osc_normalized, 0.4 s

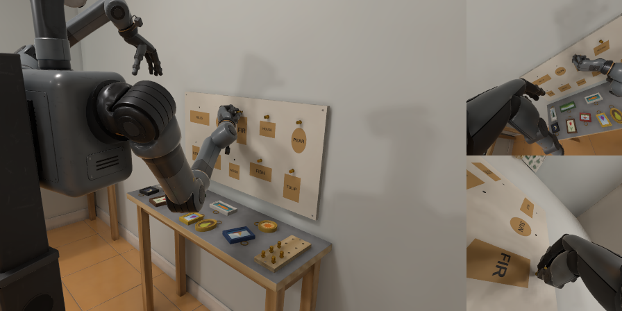R 771 -66 424, 96 -21 15, 15 93 35, 0, tips 16 40 123, 24 53 123, 6 58 125, -14 43 56. L 501 169 586, 0 0 -100, -100 0 0, 96, tips 17 13 122, 29 -106 123, 6 -107 125, -18 -107 121. Base. Camera -380 -667 596, 85 45 -26, 48 -88 2

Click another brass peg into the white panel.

[-0.052, 0.013, 0.002, 0.000, 0.000, 0.000, 1.00, 0.007, 0.026, -0.025, 0.000, -0.007, -0.007, 0.000, -0.009, -0.009, 0.000, 0.000, 0.000, 0.000, 0.000, 0.000, 0.000, 0.000, 0.000, -1.00, 0.000, 0.000, 0.000, 0.000, 0.000, 0.000, 0.000, 0.000, 0.000, 0.000, 0.000, 0.000, 0.000, 0.000, 0.000]
